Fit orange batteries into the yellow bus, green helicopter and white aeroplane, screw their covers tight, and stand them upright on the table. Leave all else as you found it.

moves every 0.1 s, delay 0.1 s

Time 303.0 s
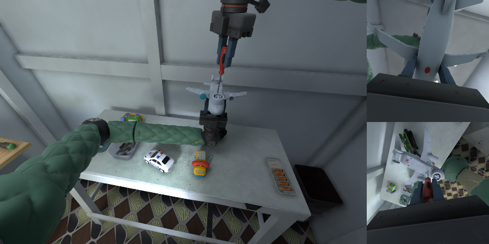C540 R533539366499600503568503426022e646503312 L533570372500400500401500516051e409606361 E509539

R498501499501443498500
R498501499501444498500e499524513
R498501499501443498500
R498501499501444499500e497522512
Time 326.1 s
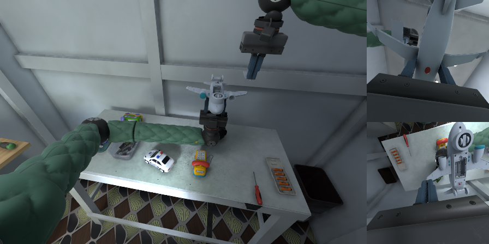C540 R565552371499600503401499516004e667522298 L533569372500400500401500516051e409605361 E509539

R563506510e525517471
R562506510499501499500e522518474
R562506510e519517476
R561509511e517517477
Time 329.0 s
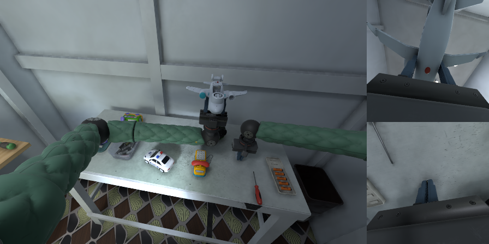C540 R578668373500600500401500517004e671574297 L533569372500400500401500516051e408605361 E509539

R499502501
R499504501
R499503500
R499501500
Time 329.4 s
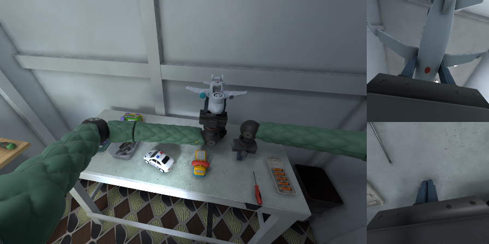C540 R577669373500600500401500517004e671575297 L533569372500400500401500516051e408605361 E509539

hold
hold
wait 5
R500498499500499500513
hold
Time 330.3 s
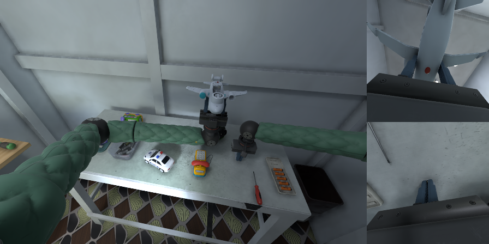C540 R578670373500600500401500517004e671575297 L533569372500400500401500516051e408605361 E509539

hold
hold
hold
hold
R499486499
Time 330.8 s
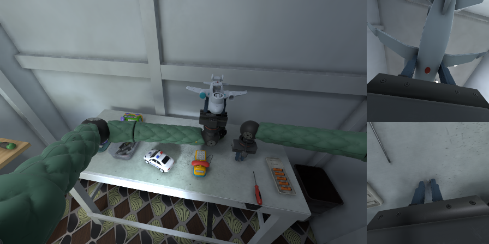C540 R578670373500600500401500516017e671575297 L533569372500400500401500516051e408605361 E509539

R503475498500497500500
R517472493500482500500
R533476486500467500500e518482476
R543484483500458500500e521483469
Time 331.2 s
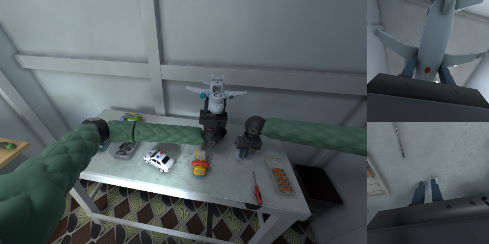C540 R586660370500600500400500490017e677569290 L533569372500400500401500516051e409605361 E509539

R545491482500454500500e520487467
R547494481500452499500
R545493482500454499500
R543494483500456499500
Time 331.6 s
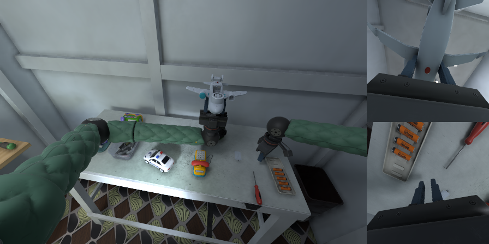C540 R605657363500600500429500429017e686564273 L533569372500400500401500516051e408605361 E509539

R543495483500456500500e513494467
R538495484500461500500e510494472
R528495488500471499500e506496482
R516497493500482499500e502499493
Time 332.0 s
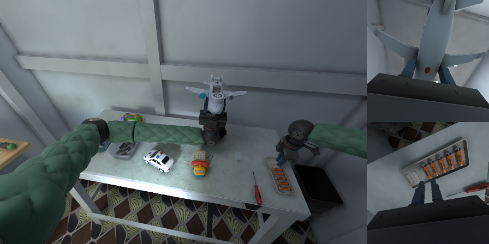C540 R621655357500600501477500403017e691561259 L532569372500400500401500516051e408605362 E509539

R506498497
hold
R498498500500500500500
R499498499
hold
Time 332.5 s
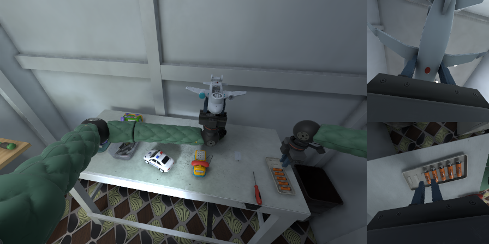C540 R623655357500600500484500401017e692561257 L532569372500400500401500516051e408605361 E509539

hold
hold
hold
R500508500500498499500
R502519500500497499500
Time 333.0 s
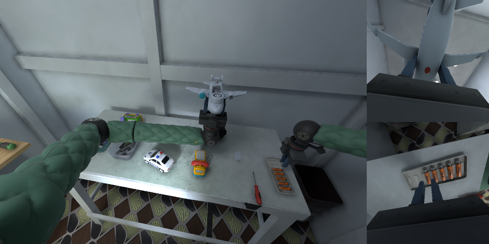C540 R623656357500600500484500401017e691561258 L532569372500400500401500516051e408605361 E509539

R502525500499497500500
R502523500500497500500
R501518500
R500512499
